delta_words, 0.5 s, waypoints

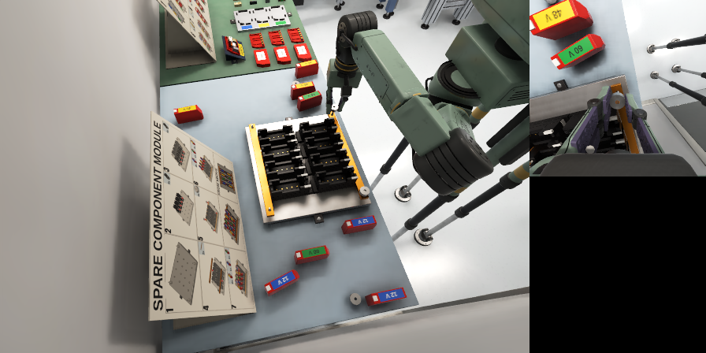R 202 651 611, -1 100 0, 100 1 -8, 22. Base. Camera 1596, -1 87 49, 100 2 0

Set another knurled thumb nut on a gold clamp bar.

R right 1 down 5 tipright 1 close 7 B500500500
